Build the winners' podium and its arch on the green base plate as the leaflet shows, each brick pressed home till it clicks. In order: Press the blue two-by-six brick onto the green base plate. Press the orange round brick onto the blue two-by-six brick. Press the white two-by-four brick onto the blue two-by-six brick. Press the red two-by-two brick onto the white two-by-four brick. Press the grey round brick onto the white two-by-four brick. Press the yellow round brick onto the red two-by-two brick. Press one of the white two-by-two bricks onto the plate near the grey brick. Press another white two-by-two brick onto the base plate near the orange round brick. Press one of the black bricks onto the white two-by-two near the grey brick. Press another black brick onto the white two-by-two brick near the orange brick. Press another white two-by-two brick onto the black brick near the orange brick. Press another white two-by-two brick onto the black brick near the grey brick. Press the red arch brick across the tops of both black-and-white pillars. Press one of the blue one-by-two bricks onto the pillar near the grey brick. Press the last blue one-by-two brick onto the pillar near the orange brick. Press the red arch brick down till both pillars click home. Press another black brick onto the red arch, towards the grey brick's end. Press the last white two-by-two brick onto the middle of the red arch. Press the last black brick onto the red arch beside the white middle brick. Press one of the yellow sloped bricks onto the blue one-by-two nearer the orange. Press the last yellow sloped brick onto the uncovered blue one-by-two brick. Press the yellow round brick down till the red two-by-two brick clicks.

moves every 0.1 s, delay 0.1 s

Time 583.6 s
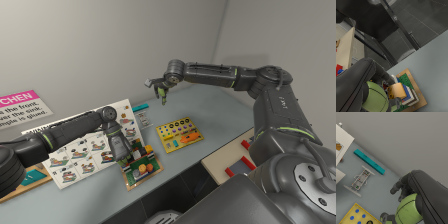C544 R490600376499600501450499586028t515517624i515576625m506544574r490540566l479539559e577552333 L449639311500600499447500585015t514475624i515436625m506455563r490458556l478458551e409567271

L500499498
L499500500
L499503500
L499507499
L499509498
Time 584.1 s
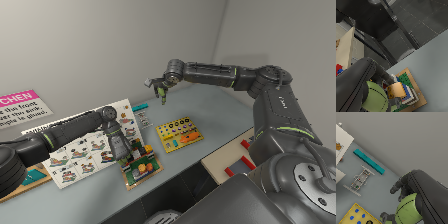C544 R490600376499600501449499586028t515517624i515576625m506544574r490540566l479539559e577552333 L449639311500600499447501585015t515475624i515436625m506455563r490458556l478458551e409567272

L498510499
hold
hold
L499504499t503471490i505530487r500499500
L500501498t501490498i502511497r500499500
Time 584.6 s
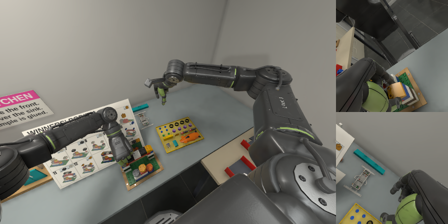C544 R490600376499600501449499586028t515517624i515576625m506544574r490540566l479539559e577552333 L449640312500600499447501585015t515475624i515435625m506455563r490458556l478458551e409568272

L499501498t500501500i499499500r500501500
Lt499503500i498497500r500501500
Lt499505500i499496500
L500499498t500506500i500492500m500499503r500501504l500502504
L500492498t500503500i500493500m500500506l500501503
